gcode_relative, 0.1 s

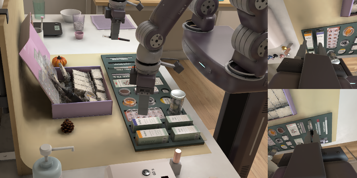R 416 -203 158, 3 -4 -100, -3 -100 3, 9. L 421 255 128, -2 1 -100, -33 -94 0, 40. Base. Camera 694 1006 674, -26 -81 -52, -96 25 9

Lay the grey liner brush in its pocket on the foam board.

T1 G91 G1 X-12.5 Y-13.3 Z-16.5 A0.6 B2.1 C0.2 S7.1
